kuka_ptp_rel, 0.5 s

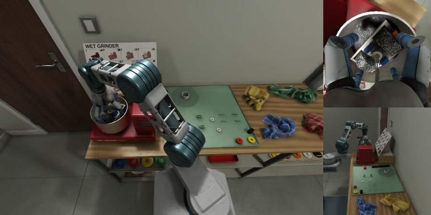R joints -30 -24 33 81 0 64 -15, 468 447 174, 1 2 -100, 35 94 2, 132, tips 0 -75 158, 77 0 157, 0 76 157, -77 0 157. Torso joints 589. Base. Camera 11 159 775, 62 0 -79, -1 -100 0

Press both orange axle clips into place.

PTP_REL {A1 -0.16, A2 0.15, A3 -2.69, A4 -0.98, A5 0.06, A6 3.48, A7 -0.05}
GRIP(131.3)
SET_index({index_x -1.9, index_y 0.0, index_z 1.1})
SET_ring({ring_x 1.3, ring_y 0.0, ring_z 0.7})
